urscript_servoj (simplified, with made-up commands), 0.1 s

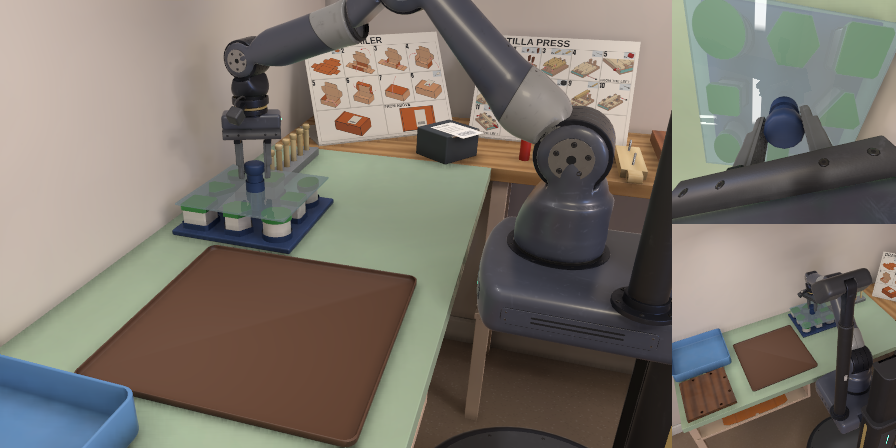R joints 5 54 56 1 70 61, 643 -44 104, 0 1 -100, 91 42 0, 40. Torso joints 527. Base. Camera 112 972 537, 30 -85 -44, -94 -33 0
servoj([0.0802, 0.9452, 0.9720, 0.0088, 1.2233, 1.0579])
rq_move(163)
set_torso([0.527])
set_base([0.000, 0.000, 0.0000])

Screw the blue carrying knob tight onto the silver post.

servoj([0.0809, 0.9437, 0.9742, 0.0074, 1.2201, 1.5288])
rq_move(193)
set_base([0.000, 0.000, -0.0002])
